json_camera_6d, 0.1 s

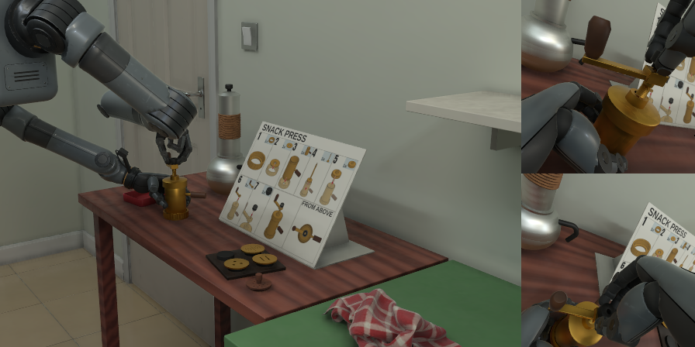R -234 -41 1849, 0 96 27, 100 -2 6, 15, tips 16 29 123, 25 59 124, 6 61 124, -14 42 57. L -236 77 1884, 54 64 -55, -79 16 -59, 49, tips 17 -13 123, 26 -79 125, 6 -80 125, -14 -43 57. Base. Camera 616, 0 -96 -27
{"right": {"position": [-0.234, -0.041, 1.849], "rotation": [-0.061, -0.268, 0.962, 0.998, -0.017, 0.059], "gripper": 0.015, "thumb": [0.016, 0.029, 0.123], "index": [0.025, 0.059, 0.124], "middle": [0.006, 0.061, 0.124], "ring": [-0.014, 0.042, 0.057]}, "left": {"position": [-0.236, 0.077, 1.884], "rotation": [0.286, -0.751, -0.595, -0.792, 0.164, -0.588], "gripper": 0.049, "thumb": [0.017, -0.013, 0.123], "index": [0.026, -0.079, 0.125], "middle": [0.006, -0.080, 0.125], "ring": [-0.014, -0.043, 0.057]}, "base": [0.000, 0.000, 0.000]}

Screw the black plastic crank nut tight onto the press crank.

{"right": {"position": [-0.234, -0.042, 1.849], "rotation": [-0.065, -0.264, 0.962, 0.998, -0.017, 0.062], "gripper": 0.000, "thumb": [0.017, 0.044, 0.119], "index": [0.024, 0.053, 0.122], "middle": [0.006, 0.052, 0.120], "ring": [-0.013, 0.042, 0.057]}, "left": {"position": [-0.236, 0.077, 1.883], "rotation": [0.286, -0.752, -0.594, -0.792, 0.163, -0.588], "gripper": 0.035, "thumb": [0.022, -0.056, 0.110], "index": [0.024, -0.057, 0.120], "middle": [0.006, -0.057, 0.118], "ring": [-0.013, -0.043, 0.057]}, "base": [0.000, 0.000, 0.000]}
